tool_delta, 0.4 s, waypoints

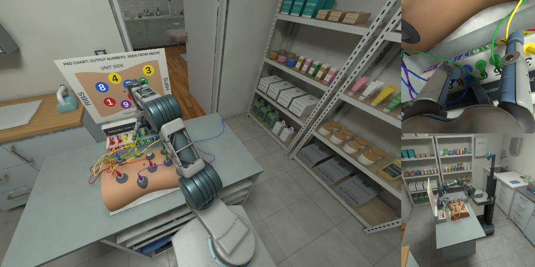R -288 581 615, 0 100 6, -72 -5 69, 6, tips 0 -12 157, 109 0 150, 0 13 158, -97 0 157. Base. Camera 1565, 0 71 70, 100 0 0

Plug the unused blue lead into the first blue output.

R499500511500500499494t500520487i499500500m500468478r499500499 B500500500
